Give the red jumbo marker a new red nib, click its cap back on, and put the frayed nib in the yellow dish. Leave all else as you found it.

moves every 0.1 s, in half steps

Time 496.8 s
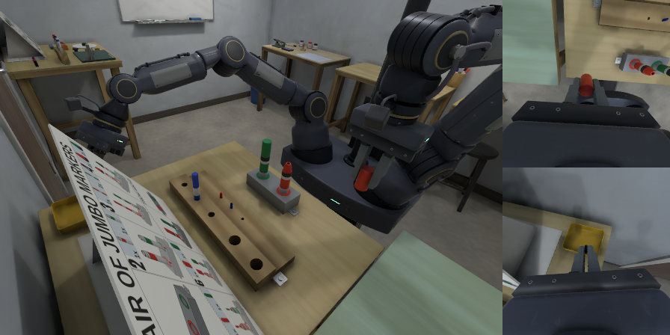C538 R407601361466573441413500550006e487547445 L557571338500600500437500578024e633506359

R476558459
R485552469500500502500
R491534484
R497522493500500500519
R500510498
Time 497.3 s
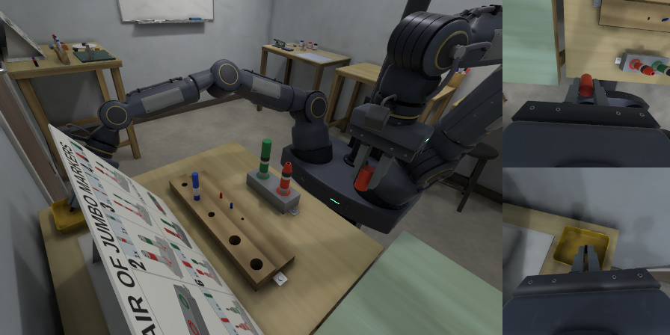C538 R402612354466573441413500550006e484559436 L557571338500600500437500578024e633506359

hold
hold
hold
hold
R502494502
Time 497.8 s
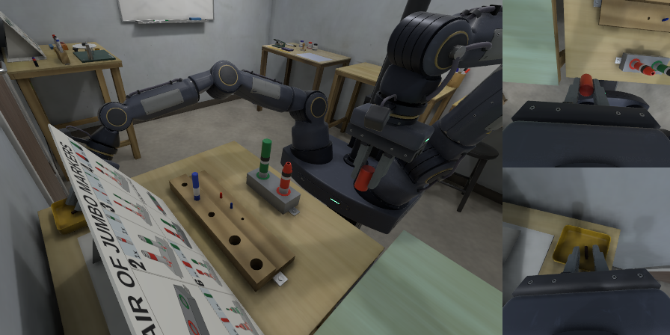C538 R402613353466573441413500550025e484560436 L557571338500600500437500578024e633506359

R505474507
R512452514
R531438530502502498500
R555440546507504493500
R575452559514508490500
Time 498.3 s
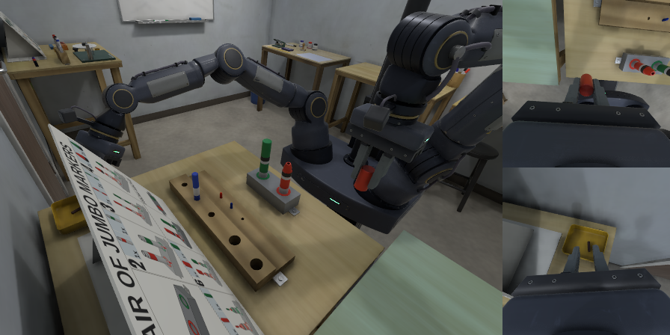C538 R408602359467575443414501551025e487547443 L557571338500600500437500578024e633506359

R591472564518510487500e547412548
R601482562519510483500e552420541
R604488554519510483500e554430529
R608492543519512483500
R616496534521512483500
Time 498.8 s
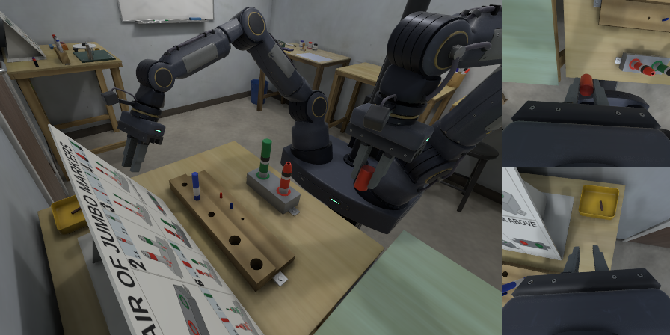C538 R434597373473587459420503560025e502525453 L557571338500600500437500578024e633506359

R614498521521510483500
R617502514521510483500
R620504510519512483500
R619504506519512483500
R618506500519510483500
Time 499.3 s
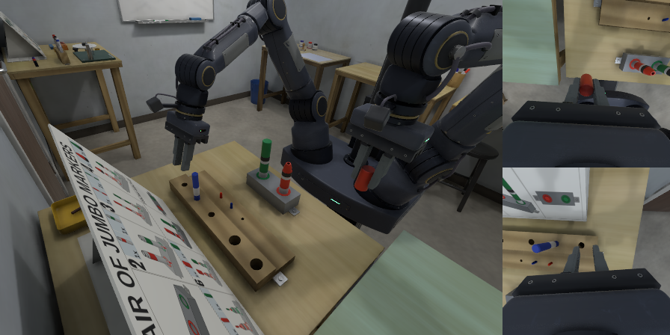C538 R464598377482596477427503568025e514516453 L557571338500600500437500578024e633506359

R611508491519510483500
R598514470521512483500
R577518454519512483500
R556518455519510483500
R533510471517510485500
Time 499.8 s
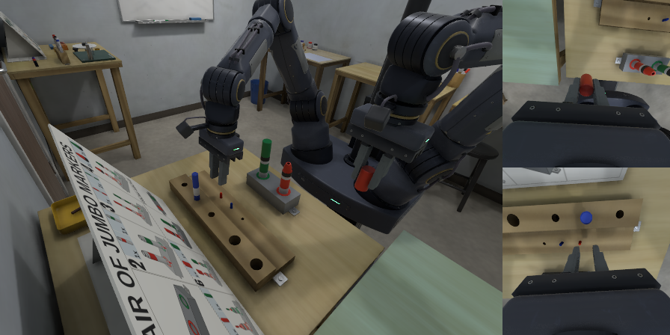C538 R486602369496600495435501576025e517517440 L557571337500600500437500577024e633506359

R519504485512506492500
R507502495505502497500
hold
hold
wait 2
R500498502
